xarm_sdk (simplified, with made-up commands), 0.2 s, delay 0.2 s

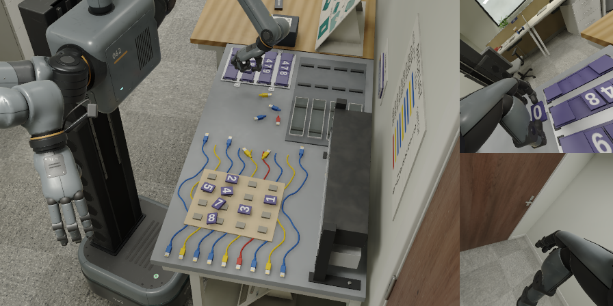R 359 -518 482, 0 0 -100, 71 -71 0, 96, tips 17 -13 122, 29 106 123, 6 107 125, -18 107 121. L 241 492 65, 1 0 -100, 90 43 1, 19, tips 16 -22 108, 26 -70 109, 6 -45 64, -13 -42 57. Base. Camera 902 -932 1296, -31 61 -73, 89 45 -1
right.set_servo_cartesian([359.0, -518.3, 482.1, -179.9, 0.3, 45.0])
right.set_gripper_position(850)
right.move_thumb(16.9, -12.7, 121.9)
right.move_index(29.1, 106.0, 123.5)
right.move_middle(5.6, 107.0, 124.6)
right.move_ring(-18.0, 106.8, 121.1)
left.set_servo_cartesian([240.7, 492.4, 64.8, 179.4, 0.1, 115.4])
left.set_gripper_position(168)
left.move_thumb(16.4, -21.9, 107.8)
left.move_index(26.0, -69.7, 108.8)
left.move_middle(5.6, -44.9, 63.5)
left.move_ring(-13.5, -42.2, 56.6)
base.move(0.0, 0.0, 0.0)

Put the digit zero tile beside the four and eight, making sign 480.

right.set_servo_cartesian([359.0, -518.5, 482.1, -180.0, 0.3, 45.0])
left.set_servo_cartesian([225.1, 560.5, 40.3, 179.3, -0.2, 115.3])
left.set_gripper_position(35)
left.move_thumb(17.3, -28.3, 105.6)
left.move_index(25.0, -63.5, 106.6)
left.move_middle(5.6, -44.9, 63.4)
left.move_ring(-13.3, -41.4, 57.0)
base.move(0.0, 0.3, 0.0)
